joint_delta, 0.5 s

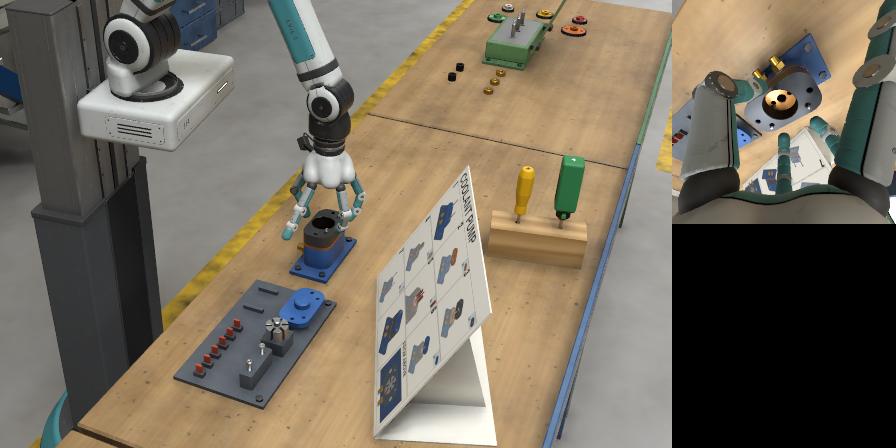R joints 9 26 127 -1 27 -1, 462 -63 101, 0 0 -100, 99 -13 0, 72, tips 0 -44 147, 112 -37 130, 26 36 147, -26 36 146, -109 -35 133. Torso joints 809. Base. Camera 853 -1444 1020, -22 81 -55, 96 28 3

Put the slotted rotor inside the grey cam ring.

R552479489499532318482t500510500i500500500m494491500r505493500l496499495
